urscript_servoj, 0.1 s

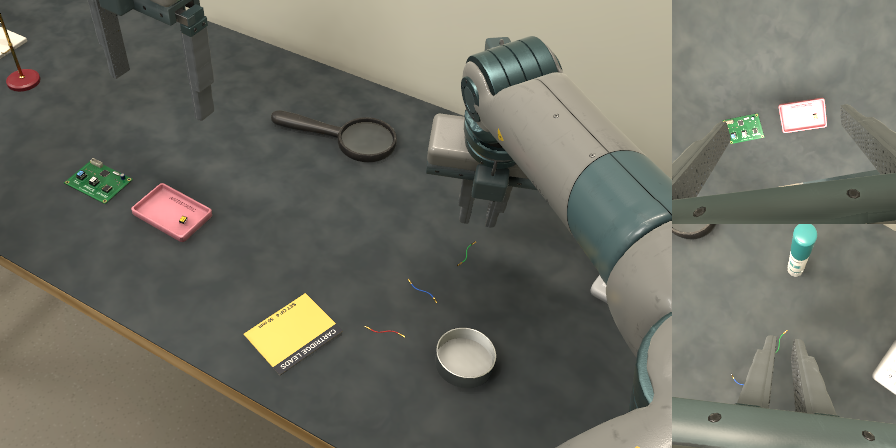R joints 98 25 -102 78 -90 67 -150, 786 -119 83, 29 13 -95, 39 -92 0, 18. L joints 101 39 -89 86 97 -98 47, 673 264 167, 0 0 -100, 0 -100 0, 128. Torso joints 648. Camera 188 -332 734, 55 38 -74, 57 -82 0
servoj([1.7150, 0.4398, -1.7793, 1.3530, -1.5759, 1.1676, -2.6104]) # right
rq_move(218) # right
servoj([1.7544, 0.6836, -1.5579, 1.4950, 1.7009, -1.7081, 0.8216]) # left
rq_move(0) # left
set_torso([0.648])

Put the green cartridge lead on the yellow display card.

servoj([1.6743, 0.4181, -1.8028, 1.3290, -1.6087, 1.1029, -2.6158]) # right
servoj([1.7530, 0.6844, -1.5581, 1.4967, 1.7004, -1.7066, 0.8224]) # left
set_torso([0.649])
